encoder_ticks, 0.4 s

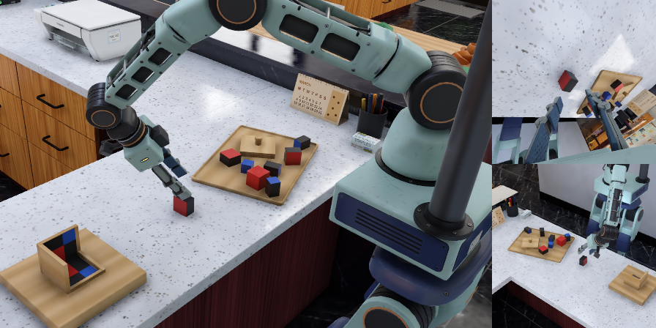R joints -36 64 -8 76 -20 68 -7, 497 143 95, -13 -58 -80, 79 -55 27, 56. Torso joints 412. Base. Camera -278 881 793, 53 -67 -52, -75 -65 7
1636,2778,1957,2912,1822,2824,1964,56,412,0,0,2048

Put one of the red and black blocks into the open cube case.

1663,2735,1952,2959,1877,2768,2042,56,412,0,0,2048
